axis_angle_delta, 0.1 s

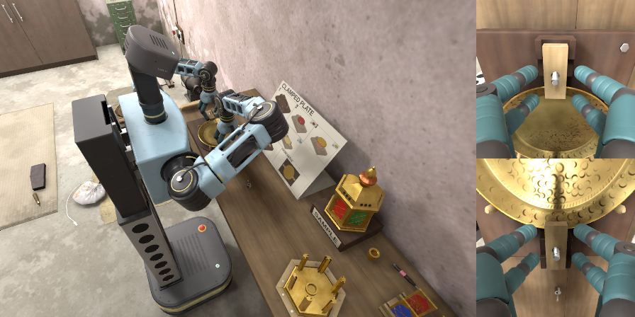R 323 108 89, 2 0 -100, 100 0 2, 38, tips 19 -27 131, 19 27 131, -19 27 131, -19 -27 131. L 326 329 88, -2 0 -100, 100 -1 -2, 38, tips 19 27 131, 19 -27 131, -19 -27 131, -19 27 131. Base. Camera 10 -657 896, 28 61 -74, 91 -42 0

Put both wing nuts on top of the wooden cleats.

right position: 0.1 0.0 3.4; gripper: 3.8; thumb: 0.0 0.1 0.0; index: 0.0 0.1 0.0; middle: 0.0 0.1 0.0; ring: 0.0 0.0 0.0
left position: -0.1 0.0 3.3; gripper: 3.8; thumb: 0.0 0.0 0.0; index: 0.0 -0.1 0.0; ring: 0.0 0.0 0.0
base: 0.0 0.0 0.0
